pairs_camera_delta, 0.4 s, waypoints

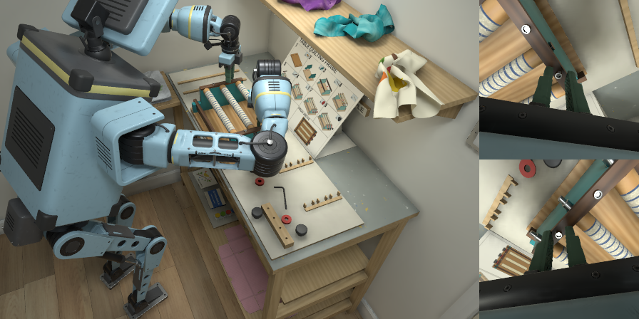R 82 -125 1309, -3 70 71, -98 -17 12, 19. L -39 -322 1497, -3 70 72, 36 -66 66, 19. Base. Camera 992, 3 -70 -71

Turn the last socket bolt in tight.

R: position x=+0 y=+0 z=+0 rotation rx=-0.7 ry=+16.0 rz=+16.2 grip=-19 | L: position x=+0 y=+0 z=+0 rotation rx=-0.7 ry=+16.1 rz=+16.3 grip=-19 | base forward=+0 left=+0 turn_left=+0.0
